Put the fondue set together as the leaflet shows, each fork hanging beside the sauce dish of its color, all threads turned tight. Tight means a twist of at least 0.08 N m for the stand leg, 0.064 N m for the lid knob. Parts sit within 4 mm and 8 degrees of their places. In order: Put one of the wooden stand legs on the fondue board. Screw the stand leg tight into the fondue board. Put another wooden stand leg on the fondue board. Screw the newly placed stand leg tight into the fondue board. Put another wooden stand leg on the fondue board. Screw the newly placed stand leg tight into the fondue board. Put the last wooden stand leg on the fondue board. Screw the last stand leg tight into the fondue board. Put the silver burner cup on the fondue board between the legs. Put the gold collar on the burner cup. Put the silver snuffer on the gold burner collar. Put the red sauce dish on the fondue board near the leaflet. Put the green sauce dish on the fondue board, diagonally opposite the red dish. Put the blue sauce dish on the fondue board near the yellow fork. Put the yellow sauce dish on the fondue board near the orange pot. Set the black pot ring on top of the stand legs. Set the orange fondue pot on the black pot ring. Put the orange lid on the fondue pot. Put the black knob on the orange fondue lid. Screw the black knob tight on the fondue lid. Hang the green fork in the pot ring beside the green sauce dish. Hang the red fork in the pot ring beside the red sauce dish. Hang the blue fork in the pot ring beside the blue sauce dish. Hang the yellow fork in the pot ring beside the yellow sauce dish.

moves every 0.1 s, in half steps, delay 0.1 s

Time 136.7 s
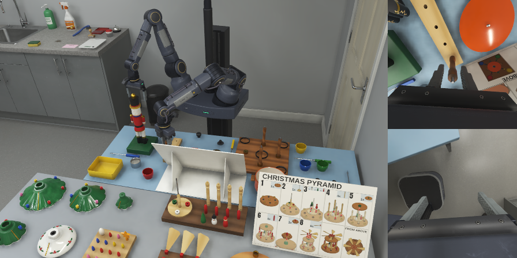C535 R395757706500600500411500546110e432641744 L448767590500600500568500427036e515680620

hold
hold
L502496502
L502486502
L502474502500498500500
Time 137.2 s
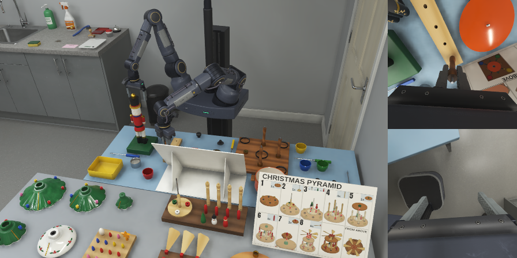C535 R395757706500600500411500546110e432641744 L448767590500600500569500427017e515680620

L504462501500488500500
L511452502500472500500
L533444501500448500500
L558440501500424500500
L584450501500408500500
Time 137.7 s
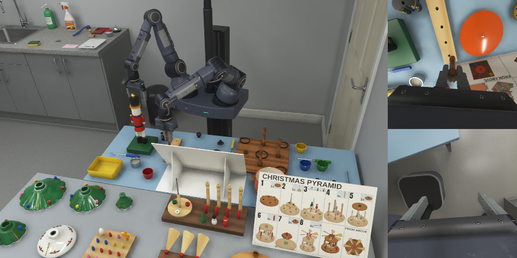C535 R395757706500600500411500546110e432641744 L453755589500600500587500451017e519673623

L603460501500398500500e574440526
L611472502500394500500
L615482501500392500500
L615490501500394500500
L617494500500392500500
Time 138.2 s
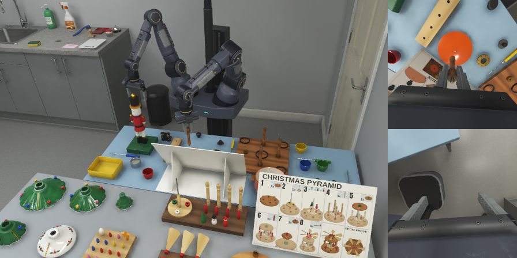C535 R395757706500600500411500546110e432641744 L481747589500600499589500545017e537657631

L615498501500396500500
L617500500500394500500
L613504501500394500500
L613506501500392500500
L613510501500396500500
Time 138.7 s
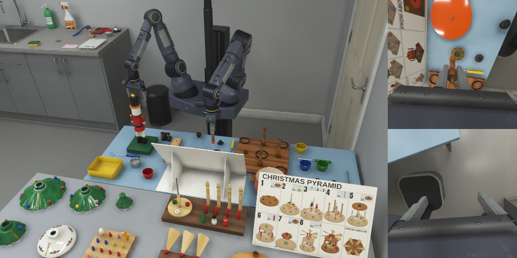C535 R395757706500600500411500546110e432641744 L513747589500600500509500600017e551648642

L613512501500396500500e536490523
L611516502500396500500
L609520502500396500500
L597526503500406500500
L582528502500418498500
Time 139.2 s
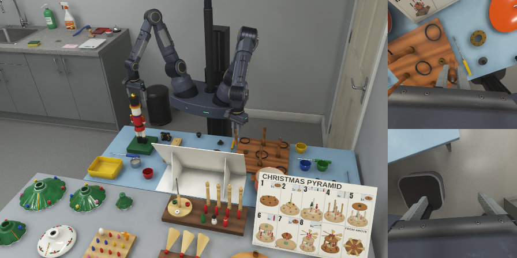C535 R395757706500600500411500546110e432641744 L543752589500600500422500562017e559645648

L553524500500446498500
L531518501500468500500
L515510501500484500500
hold
hold
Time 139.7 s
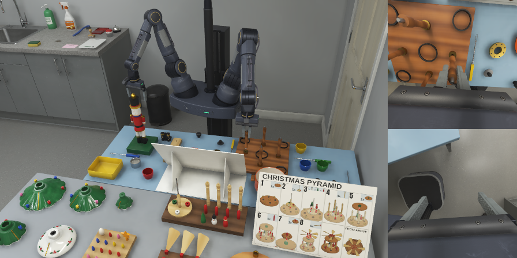C535 R395757706500600500411500546110e432641744 L553757589500600500404500529017e560646647

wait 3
L498498502
L497498503
hold
L500500502
hold
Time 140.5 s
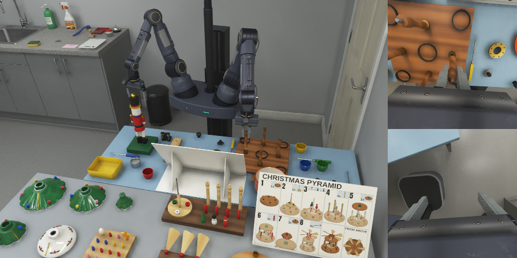C535 R395757706500600500411500546110e432641744 L553757589500600500404500529017e560646647

hold
L502510502
L502522500
L502526500
L502522502e487506487
L503512503498500500500e488502492
